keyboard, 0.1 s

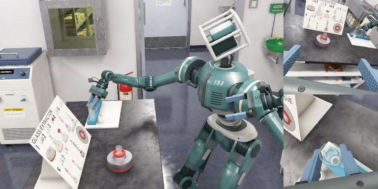R -324 770 1473, -48 72 -51, -73 0 69, 34. L 321 529 965, -91 33 27, 24 -12 96, 110. Base. Camera 887, -1 43 90, 100 3 0

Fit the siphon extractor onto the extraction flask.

R> r7 x34
